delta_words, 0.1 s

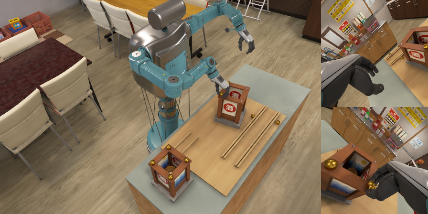R 271 1047 1062, 0 100 1, 75 1 -66, 19, tips 15 27 125, 24 62 125, 7 60 125. L 459 946 1349, 0 100 -1, -73 0 69, 35, tips 15 -22 124, 24 -72 125, 6 -71 125. Base. Camera 2101, -7 73 68, 100 10 0

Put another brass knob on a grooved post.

R right 1 away 1 cw 28 close 15t501504499i500498499m500499499 L right 0 close 1t500501500i500500500m500500500
